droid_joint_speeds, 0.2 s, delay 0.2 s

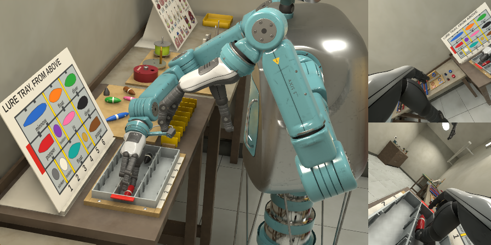R joints 62 14 -80 87 68 -25 -17, 459 147 39, 10 43 -90, 19 88 44, 40, tips 15 8 125, 15 84 125, 6 44 74. L joints -6 78 77 118 95 -114 18, 309 475 389, 0 0 -100, -100 0 0, 96, tips 15 12 123, 21 -106 124, 4 -106 125. Torso joints 260. Base. Camera 352 1483 900, -2 -89 -45, -100 -1 5

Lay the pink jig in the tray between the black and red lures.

[0.00, -0.01, 0.00, -0.01, 0.01, 0.00, 0.00, 0.58, 0.000, 0.000, 0.000, 0.000, 0.000, 0.000, 0.000, 0.000, 0.000, 0.00, 0.00, 0.00, 0.00, 0.00, 0.00, 0.00, 0.00, 0.000, 0.000, 0.000, 0.000, 0.000, 0.000, 0.000, 0.000, 0.000, 0.000, 0.000, 0.000, 0.00]
